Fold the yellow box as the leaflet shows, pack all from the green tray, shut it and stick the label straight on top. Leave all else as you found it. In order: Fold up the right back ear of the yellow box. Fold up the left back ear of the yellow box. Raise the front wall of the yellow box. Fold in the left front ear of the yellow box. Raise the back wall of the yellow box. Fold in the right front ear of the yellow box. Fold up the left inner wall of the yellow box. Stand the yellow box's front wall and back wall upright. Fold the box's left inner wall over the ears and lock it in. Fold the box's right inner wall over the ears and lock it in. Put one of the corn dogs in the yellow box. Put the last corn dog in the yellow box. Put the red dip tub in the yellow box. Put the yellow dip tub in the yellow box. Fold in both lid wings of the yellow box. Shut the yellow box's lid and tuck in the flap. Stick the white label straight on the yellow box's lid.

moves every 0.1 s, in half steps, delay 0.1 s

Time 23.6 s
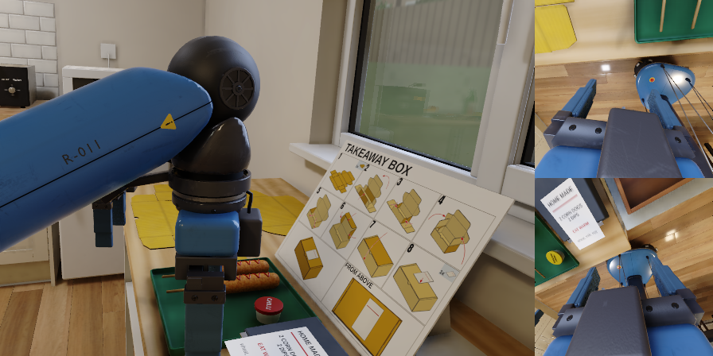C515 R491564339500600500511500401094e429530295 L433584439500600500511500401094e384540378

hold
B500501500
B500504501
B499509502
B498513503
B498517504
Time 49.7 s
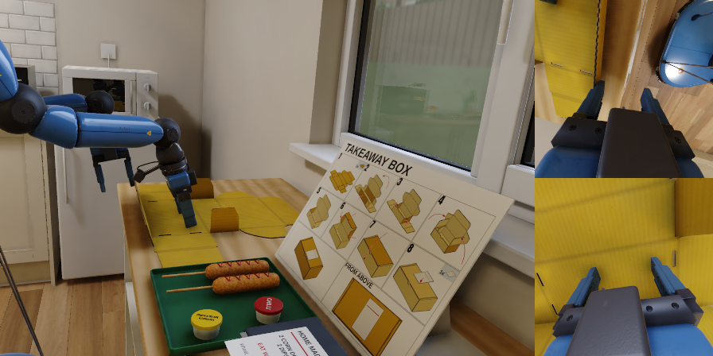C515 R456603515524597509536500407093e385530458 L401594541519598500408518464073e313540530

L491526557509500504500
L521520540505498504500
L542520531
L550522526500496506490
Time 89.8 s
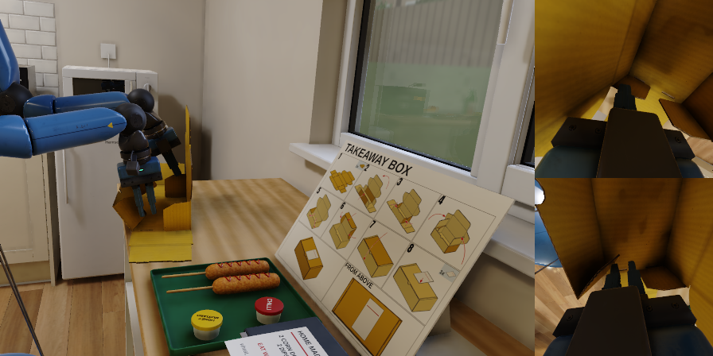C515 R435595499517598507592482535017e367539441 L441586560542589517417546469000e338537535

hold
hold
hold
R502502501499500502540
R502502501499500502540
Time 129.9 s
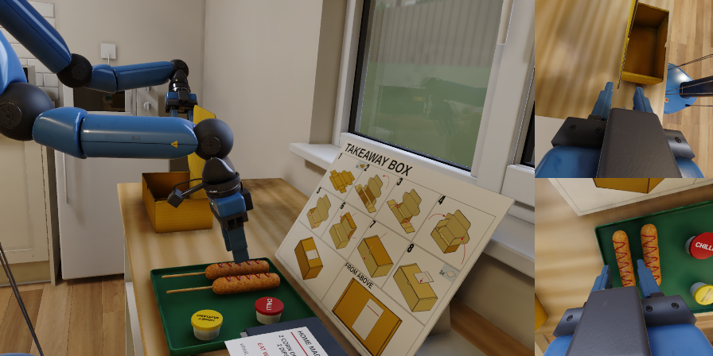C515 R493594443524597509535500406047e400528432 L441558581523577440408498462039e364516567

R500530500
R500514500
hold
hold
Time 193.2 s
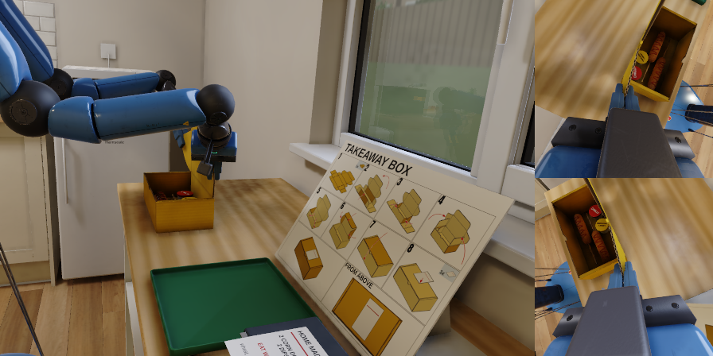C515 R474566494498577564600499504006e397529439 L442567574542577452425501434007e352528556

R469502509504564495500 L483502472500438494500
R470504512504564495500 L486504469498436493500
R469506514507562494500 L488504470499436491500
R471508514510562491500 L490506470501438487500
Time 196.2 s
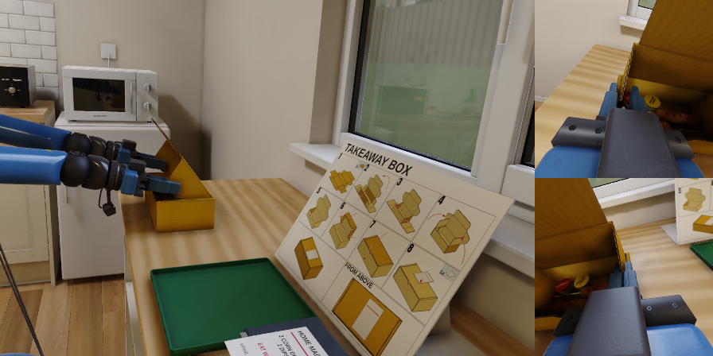C515 R453577499591522535536501407006e348540423 L431577556590522537538499408024e302540529

L455484485
L456482492504504506500
L473478503511510511503
L483478511515512512500
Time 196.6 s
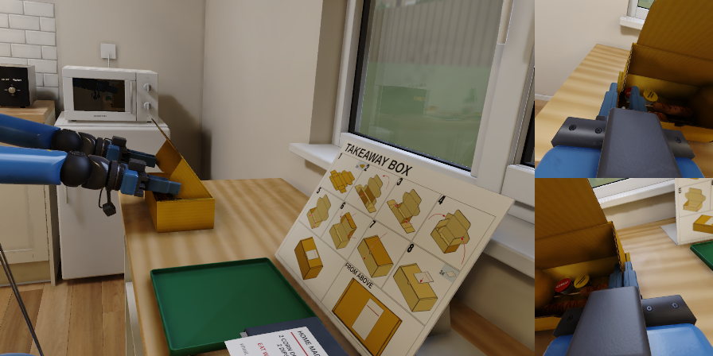C515 R453577499591522535536501407006e348540423 L424575554590524536537501407024e295538529

L485480511515510512500
L485478511514510514500
L489478513514512514503
L494480515516512513500
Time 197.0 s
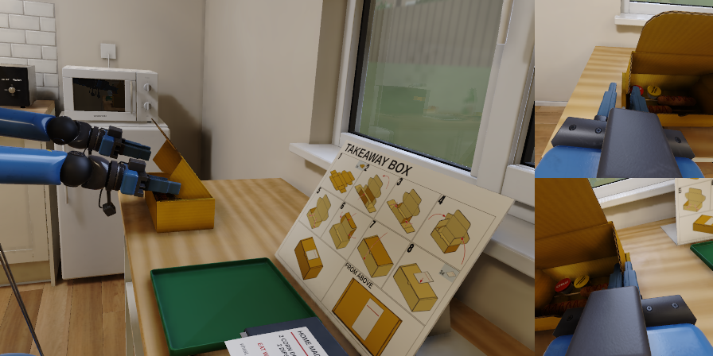C515 R453577499591522535536501407006e348540423 L420570556590529531529514405027e290537527

L498482516516512513500
L501482515516514515500
L501482515516514515500
L501482515516512515500
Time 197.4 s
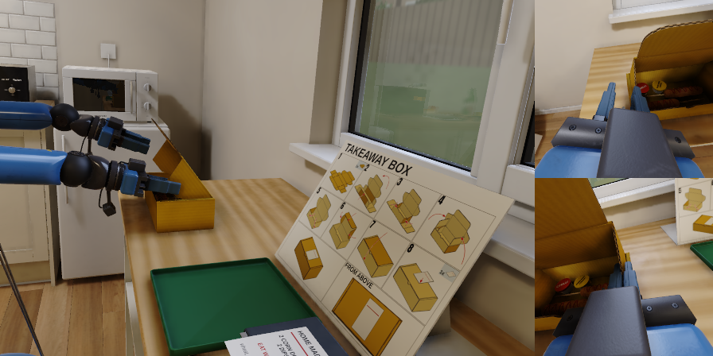C515 R453577499591522535536501407006e348540423 L419566559590535526517527405030e290537523

L501480515515514517506
L510464519527522525500
L521446523543534538514
L533434521550540547500
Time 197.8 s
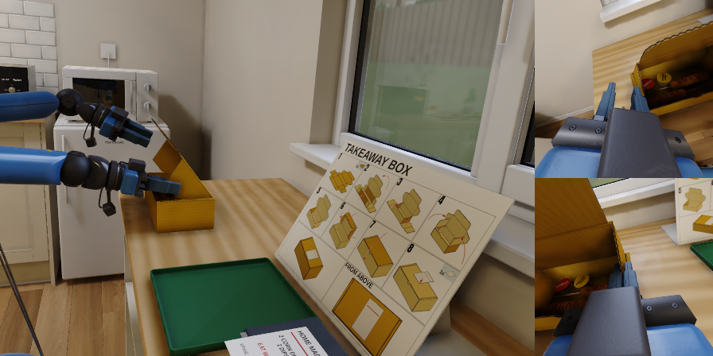C515 R453577499591522535536501407006e348540423 L420560563587544521500542409030e294538522

L541428516550542549521
L549432495550540549500
L554438472548538547500
L554460433538530536500
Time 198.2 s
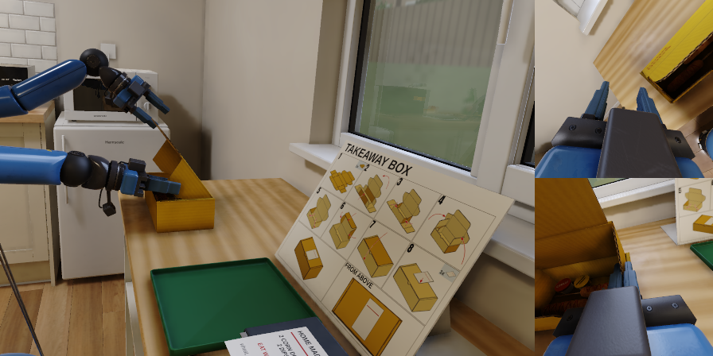C515 R453577499591522535536501407006e348540423 L429545565573566517456565438051e318540531

L550486397523520524500
L547502379515512517500
L546506376513510511500
L546508376511510511500
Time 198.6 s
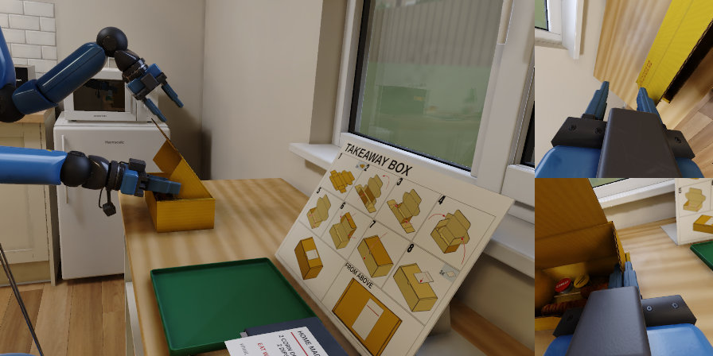C515 R453577499591522535536501407006e348540423 L440540545562576521434564461051e336538531

L544508380508510512500
L520512405504508512500
L488518437496504516500
L472528466492500521500
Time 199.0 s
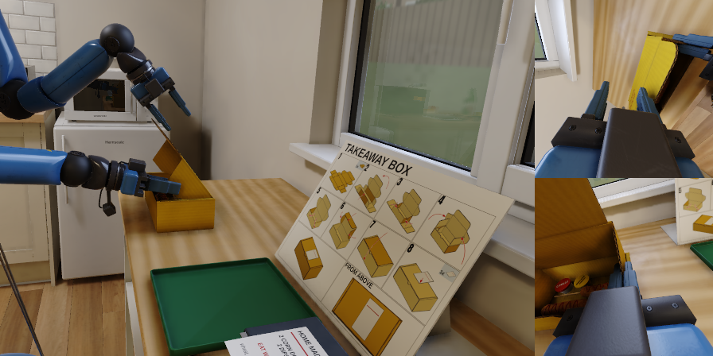C515 R453577499591523535536501407006e348540423 L448542520556580523426560470051e347534523

L474538484489500522500
L479546492489502524500
L488548498491500524500
L496548500492500521500
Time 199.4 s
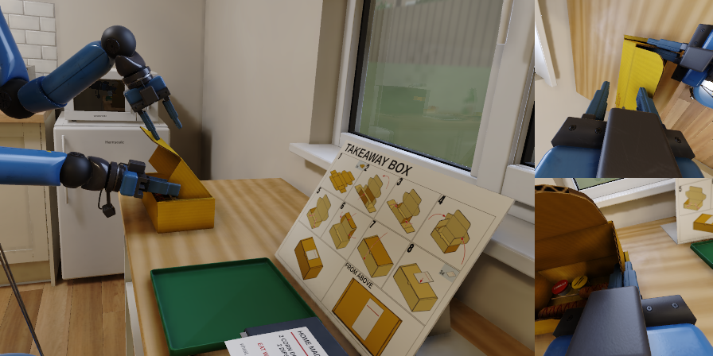C515 R453578499591523535536501407006e348540423 L443548515543589517418546467050e349533522

R502496501 L501542503494500515500
L503530503497500507500
hold
hold
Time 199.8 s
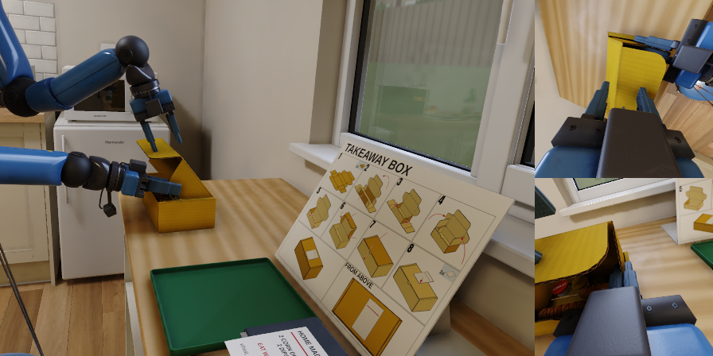C515 R454578499591523535536501407006e348540423 L443556515532594513413534465051e352532522

R498498499501500498516 L499504502500500500500
hold
hold
hold
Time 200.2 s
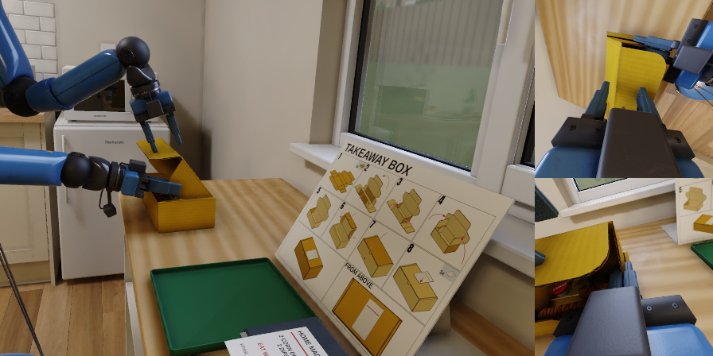C515 R454578499591522535536501407006e348540423 L443556515531594513413534465051e352532522

hold
hold
hold
R483496494
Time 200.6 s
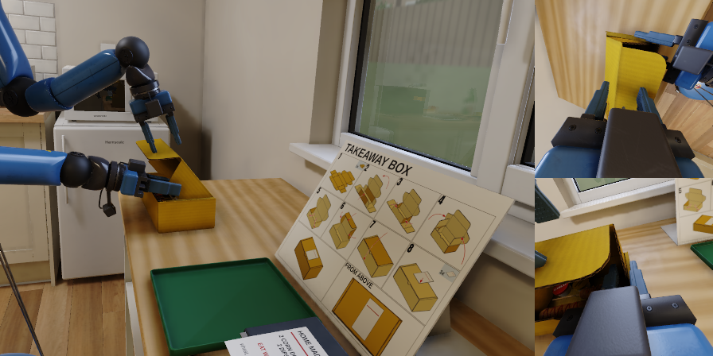C515 R453577499591522535536501407022e348540423 L442556514531594513413534465052e352532522

R463490486499500502500
R458490482497494507500
R462492483494488517500
R467492485492486521504
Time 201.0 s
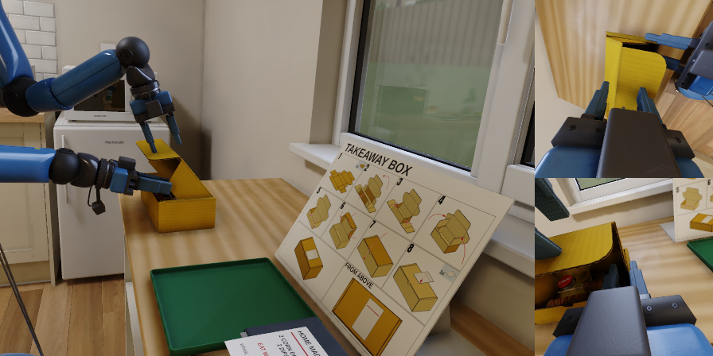C515 R447576497590525537538501407022e343539418 L442557514531594513412534465051e352532522

R483496483492486521500
R501502475494488517500
R511502472494488515508
R512502470494488517500
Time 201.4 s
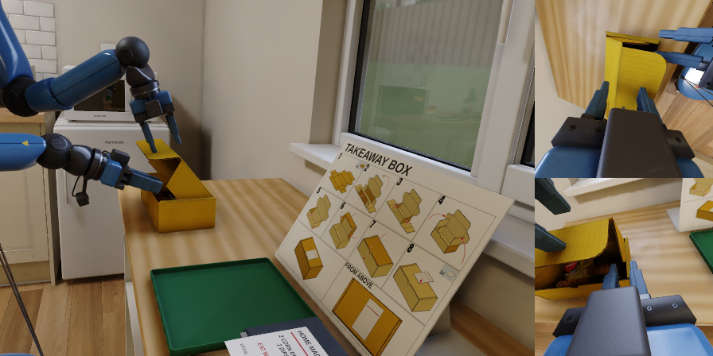C515 R443575492581540543546503411022e337538414 L442556514531594513412534465052e352532522

R512502468493488519500
R515502472493486519503
R539504494493482519500
R563508516492482521503
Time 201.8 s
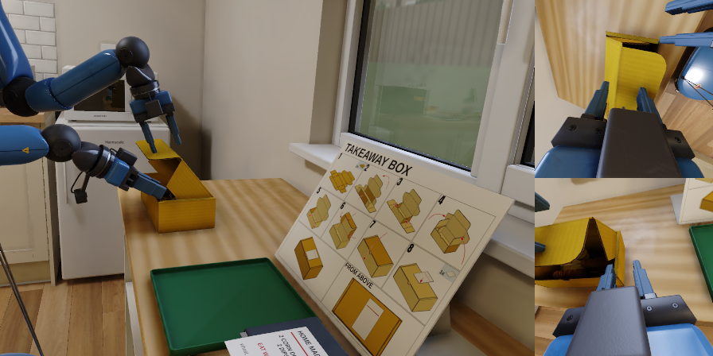C515 R446575485571552548554505416033e334538419 L442556514531594513412534465052e352532522

R575510527491484522500
R572512526491486522500
R544506515495490513500 L504504506
hold
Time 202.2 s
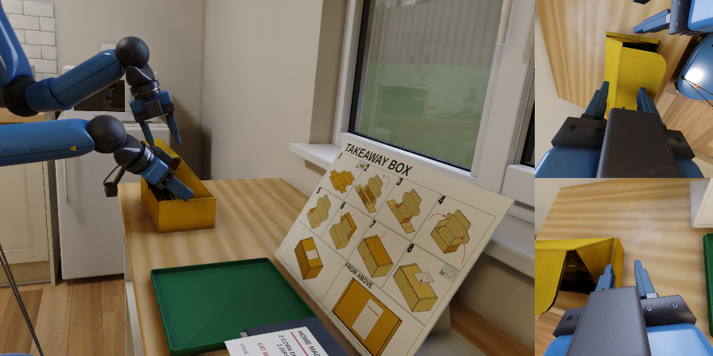C515 R460577490555565553563510423036e354540430 L442556514531594513412534465052e352532522

R500500500499500502500
hold
hold
hold
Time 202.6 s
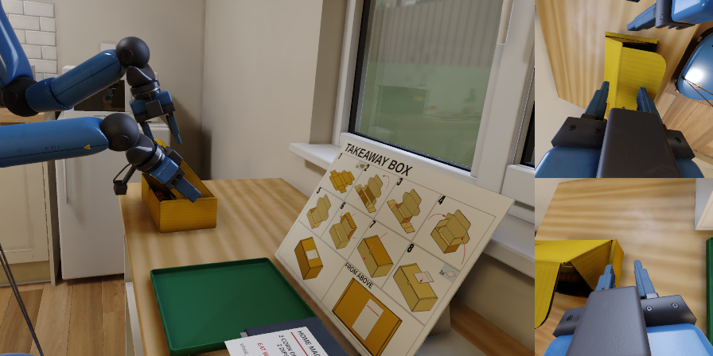C515 R462577490552567553564510424036e357540431 L442556514531594513413534465051e352532522

hold
R499502502
R501502503
hold
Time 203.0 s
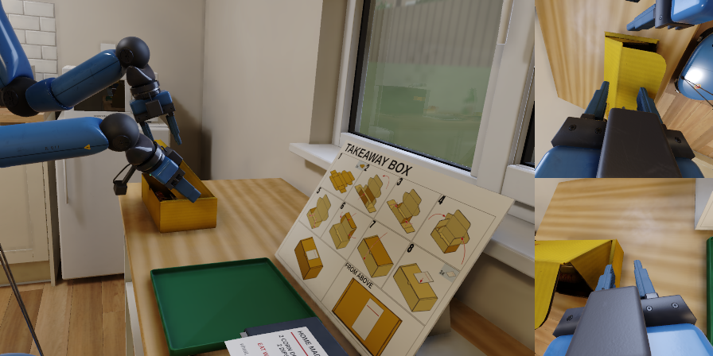C515 R462578490552567553564510424036e357540431 L442557514531594513412534465052e352532522

hold
R500500500
hold
R506504513500496500500
R517512534500490500500
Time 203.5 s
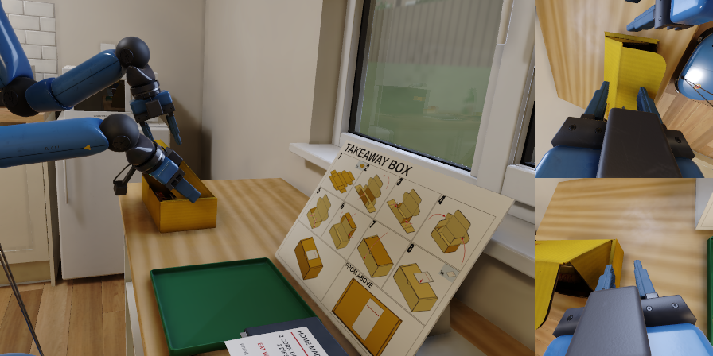C515 R462578491552567553564510424036e357540431 L442556514531594513413534465052e352532522

R520520538500488500500
R511528521
R502534505 L499512504501496498500
R498540499 L492524499501488498500
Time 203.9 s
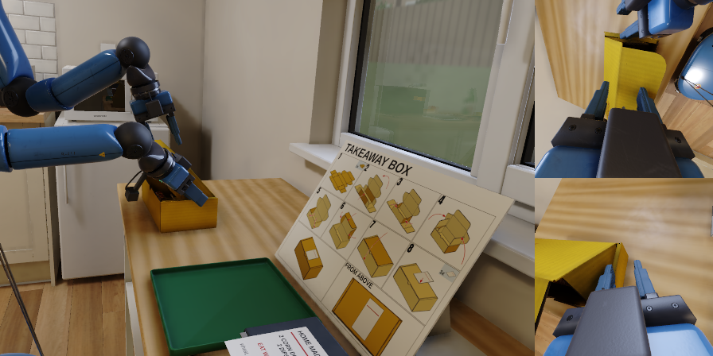C515 R466582497549566557569511428036e363540433 L443557515531594513413534465052e352532522

R495546496 L492536499501486496500
L503544503502492494500
L520542510503498493500
L531536514502500494500
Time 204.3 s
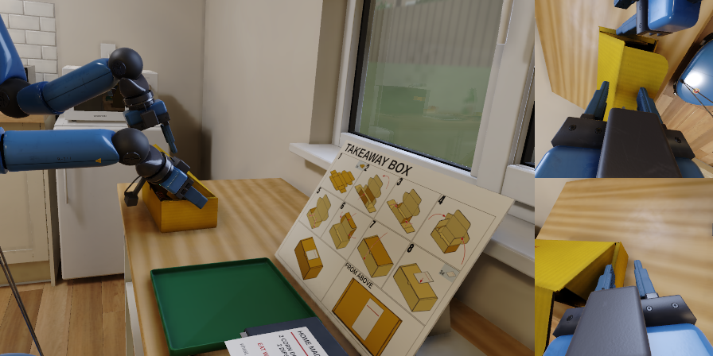C515 R465583496550563559569512428036e363540433 L440563514533593516416537460052e349533522

R497542501 L535528516502500494500
L534522517502500494500
L529520513503500493500
L524518511504500491500
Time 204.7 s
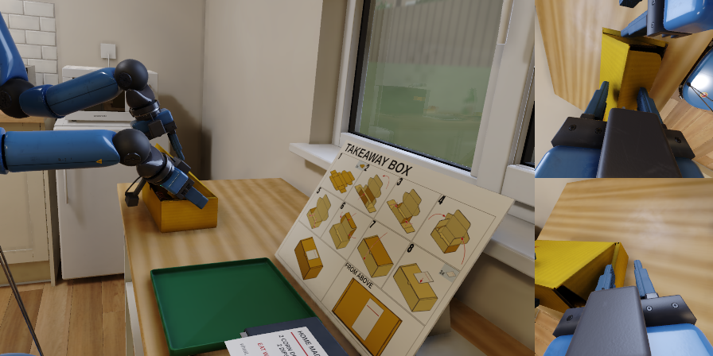C515 R466583496550563559569513428036e363540433 L445568516536592518417540460052e349533523

L516520508504500489500
L507526505508498486500
L499532502508498486500
L496536500504500491500
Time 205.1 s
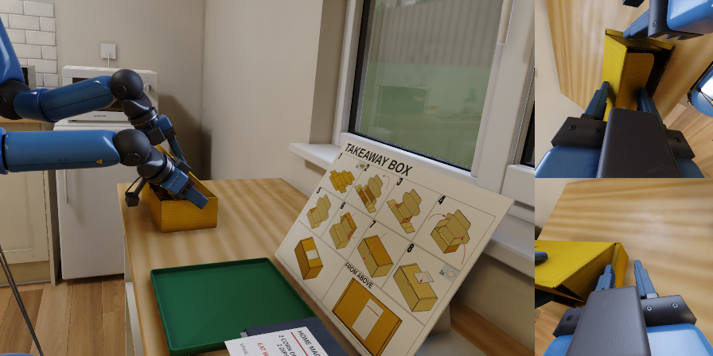C515 R466583496550563559568513428036e363540433 L446572516544587522421549462052e346535523

L494538500499500502500
L496536500492500514500
L502528501491500518500
hold
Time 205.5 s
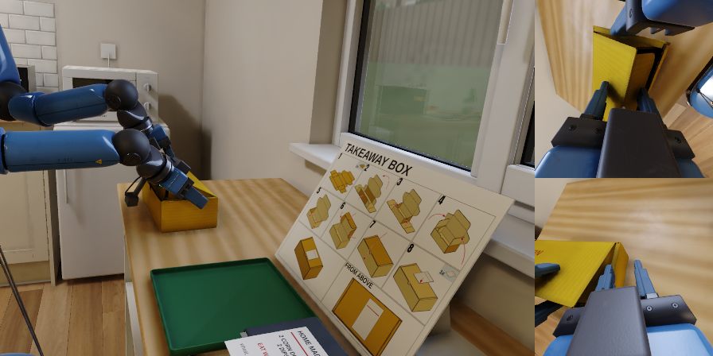C515 R466583496550563559569513428036e363540433 L443577515541589520420546461053e343536523

hold
L507508505
hold
R496536500 L497506501495500507507
R496524500 L483504494491500518500
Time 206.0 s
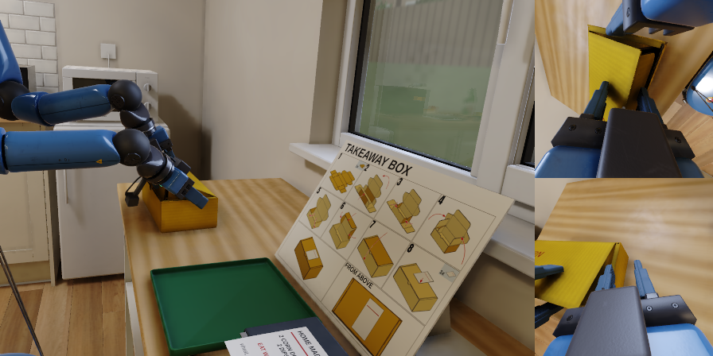C515 R466583496550563559568513428036e363540433 L443578515539590519419543461053e344535523

R496510499 L476508491489498522514
R497492497 L480518490490498520500
R500474483 L485524494491500518500
R504456461 L489526496492500516500
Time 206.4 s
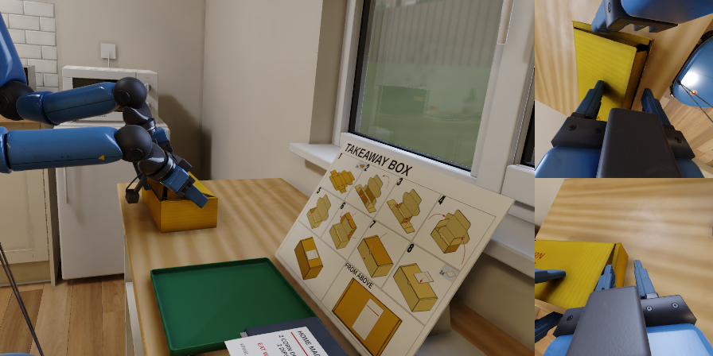C515 R466582496549566557569512428036e363540433 L439580513527595513414530458069e346535523

R512458440501518496500 L491526496494500510500
R526474427510550491500 L494528498
R534484419517570485500 L497526501499500502500
R531486415522572483500 L499522502
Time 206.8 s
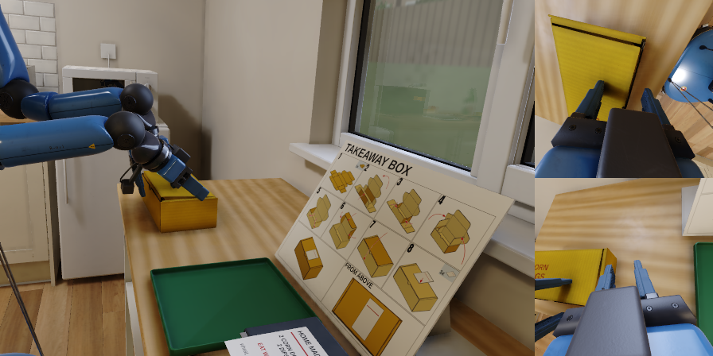C515 R469575484560563549555512418036e358540431 L438585512520598509412522458069e348534523

R528488412528566479497 L499504502
R526490409532558474497 L499480502
R522492410534548472500 L503446503499500502497
R518492410534540472500 L503414508499500502497
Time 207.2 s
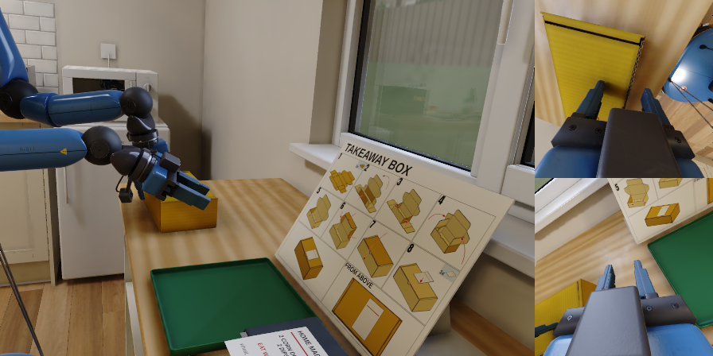C515 R475572465586545523513525404035e348540428 L437585513519598509412521458068e348534523

R514492409535532475500 L506414528499502504485
R508494407537526478500 L513440565497506507500
R506496402537522478500 L517466595496508509477
R503496398537522478500 L521480607496508509500
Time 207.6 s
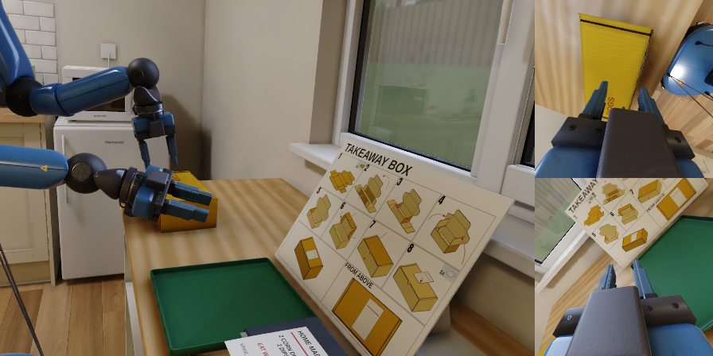C515 R478570445597523509496549413033e344540428 L439569520517598507411518459053e353532525

R500496395536520480500 L523486607496508511486
R496496393534520479500 L522488605496508511500
R492498392534516479500 L520486602498508510486
R490498398534508479500 L519486595498508510500
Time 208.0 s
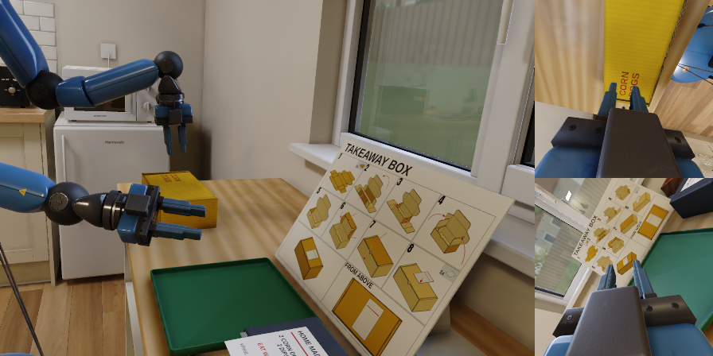C515 R478570424600506499495572431033e344540430 L444565543509600503407509465027e362527534

R487500405532500478497 L515488583497508507500
R484502402535492481500 L508494550499504504500
R480502396539486487500 L502498516
R475504392544480498500
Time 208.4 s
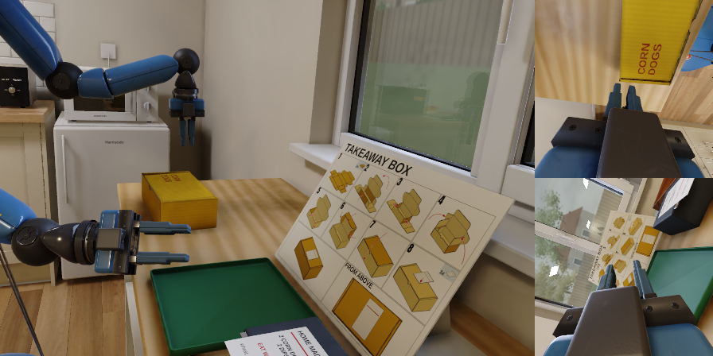C515 R475570402600491498507587451033e351540431 L447563561503600500405503469013e369521543

R471506386545476505500
R468506383549470517500
R468506389550468526500 L500500500
R479506427533480521500
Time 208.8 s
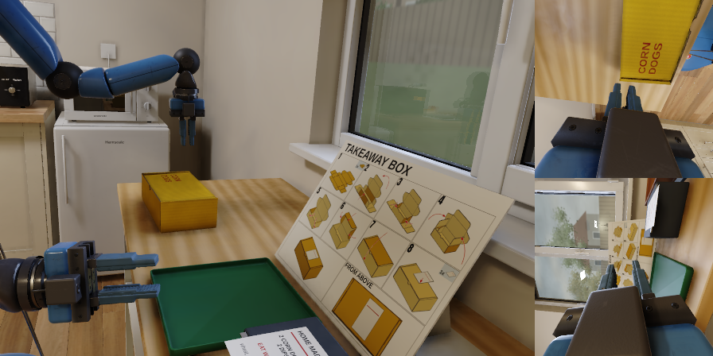C515 R469571377599493514509598485030e362540421 L447563560503600501405503469013e369521542

R493502474512492509500
hold
hold
hold
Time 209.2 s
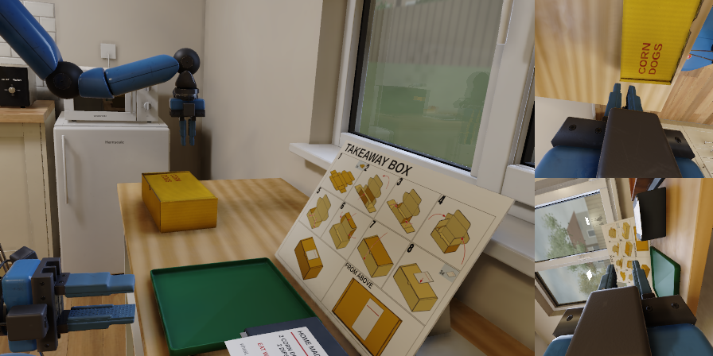C515 R466572367597500523500600501030e366538412 L447563560503600501405504469013e369521542

hold
hold
R499498497 L501498498
hold
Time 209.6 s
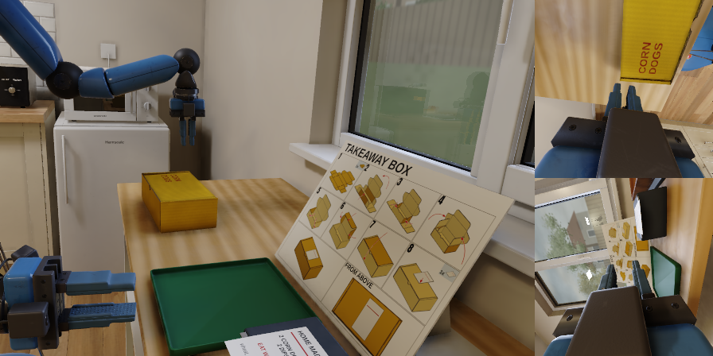C515 R466572367597500523500600500030e366538412 L447563561503600501405504469013e369521542

L500500500
R499498502
hold
B499498501
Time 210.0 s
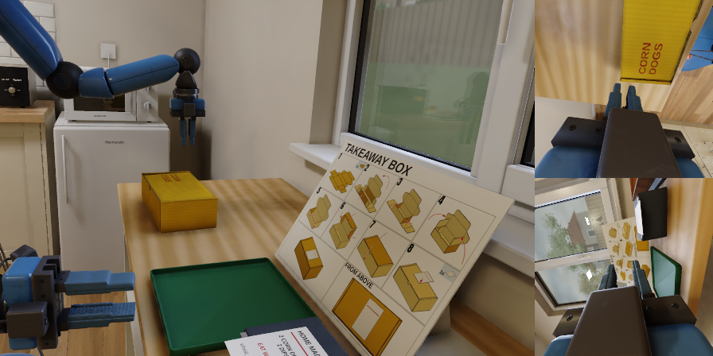C515 R466572367597500523500600500030e366538412 L447563560503600501405504469013e369521542

B498491505
B496481511
B493471517
B491464521
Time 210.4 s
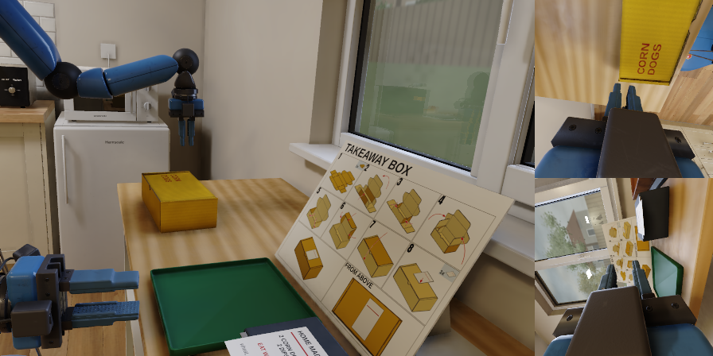C515 R468571367597500524501600500030e368538409 L446563560503600501405503468013e369521539

B490459524
B490458524
B491460524
B492465521
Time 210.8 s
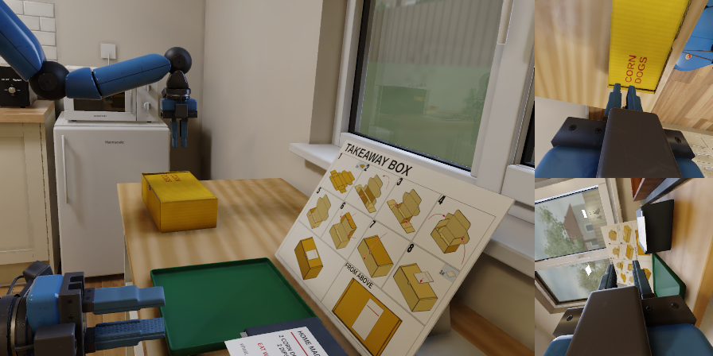C515 R478572359595499531500600500030e374538396 L443563549503600501408504461013e366521525

B493472517
B495481512
B498491506
hold
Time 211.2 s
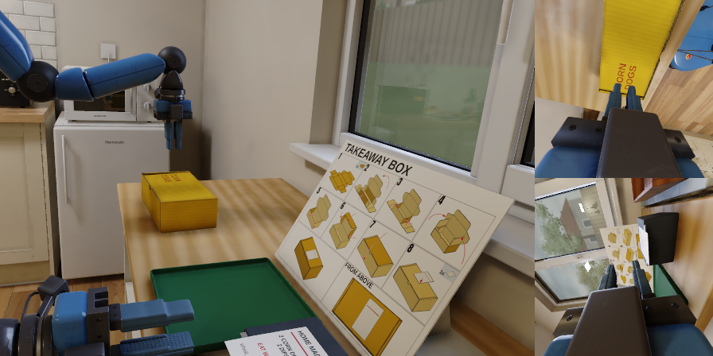C515 R486572354593500536500600500030e380538386 L440563543503600502410504456013e365521515

hold
hold
hold
L500498496
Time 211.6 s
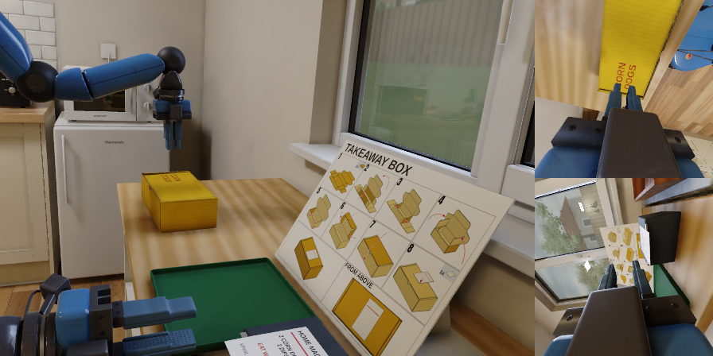C515 R486571355593500536500600500030e381538385 L440563544503600501410503456013e365521515

hold
hold
hold
hold
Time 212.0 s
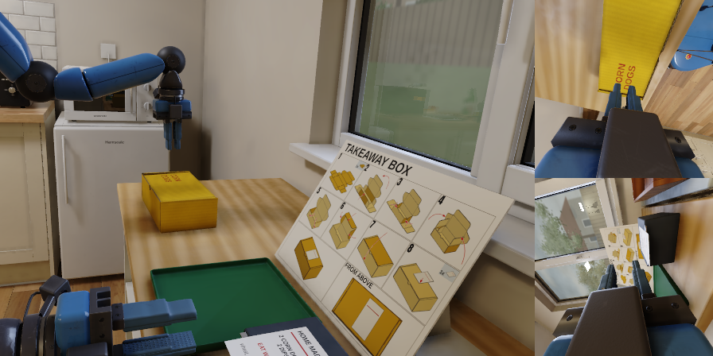C515 R486572354593500536500600500030e381538385 L440563543503600502410504456013e365521514

R511522504
R522548506
R528556507
R533554507499500502500
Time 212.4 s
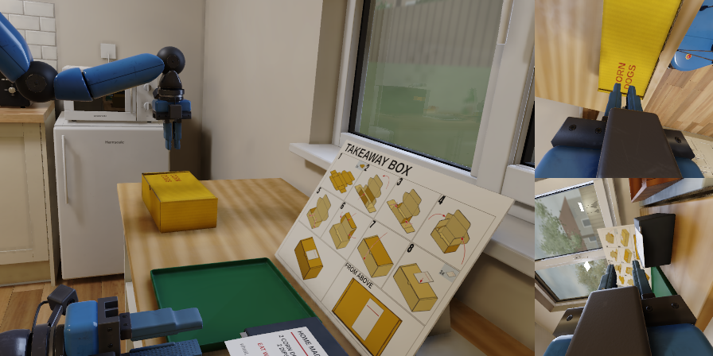C515 R488577356593499536501600500030e384537382 L440563543503600501410504456013e365521514

R542538512
R547520519
R542510519
R532504513
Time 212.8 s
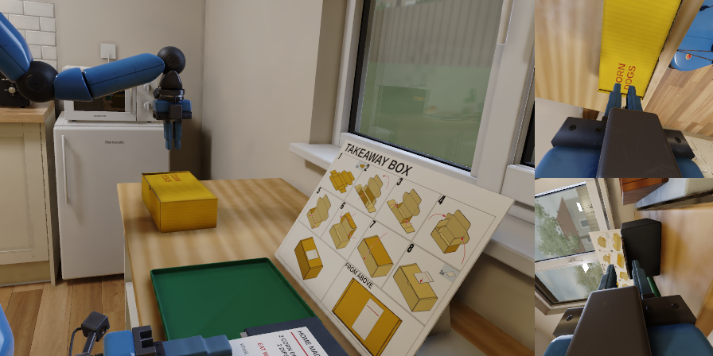C515 R497585358593500536500600500030e397531374 L440563543503600502410504456013e365521514

R518500505
hold
hold
R497500501500500500470
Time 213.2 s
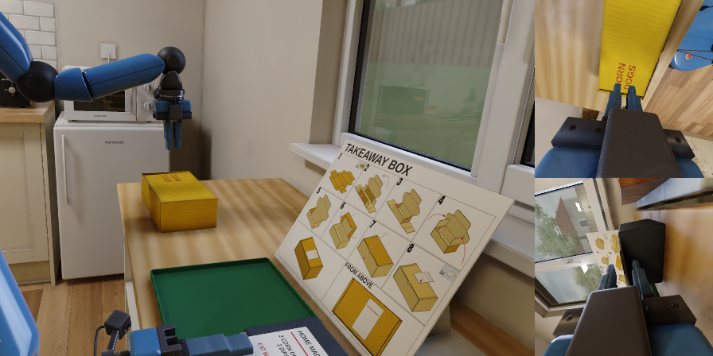C515 R502586360593500536500600500030e403527372 L440563543503600501410503456013e365521514

hold
hold
hold
hold
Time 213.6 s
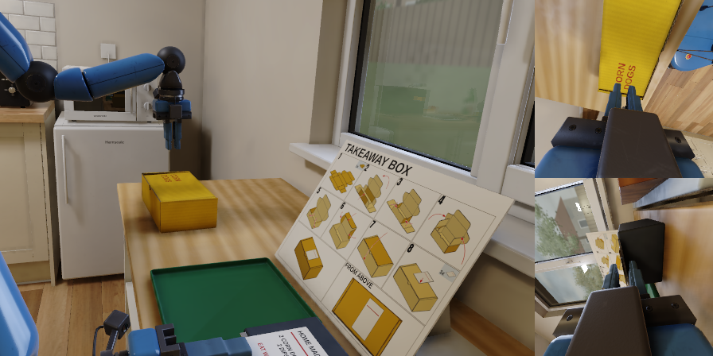C515 R502586360593500536500600500014e403528372 L440563543503600501410504456013e365521514

hold
hold
hold
R495498497
R490494494
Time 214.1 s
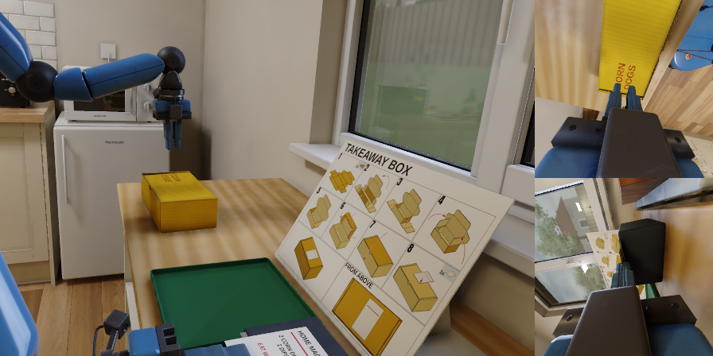C515 R502586360593500536500600500000e403528372 L440563543503600501410504456013e365521514

R483486493
R481476494
R481464494
R484452500
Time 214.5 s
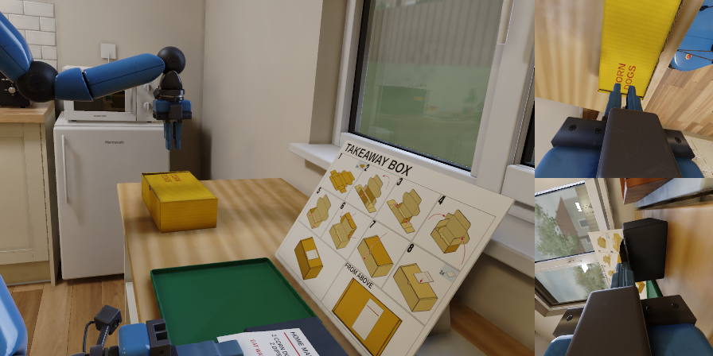C515 R499583359593500536500600500000e396532377 L440563543503600501410503456013e365521514

R485446535
R484446574
R486454602
R491472623500498500500
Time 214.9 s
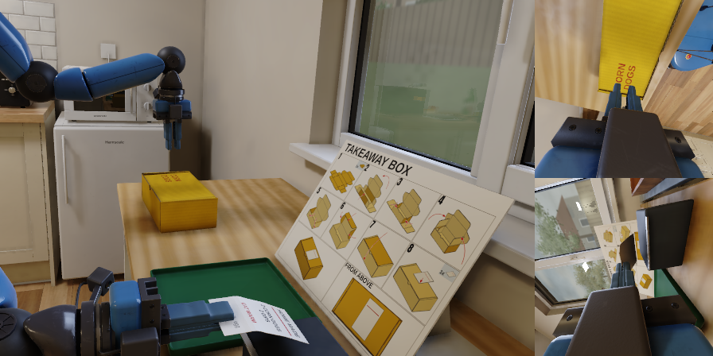C515 R495572366593501536499600500000e382538388 L440563543503600502410503456013e365521514

R491490635
R487498637500498500500
R479500635500496500500
R467502633
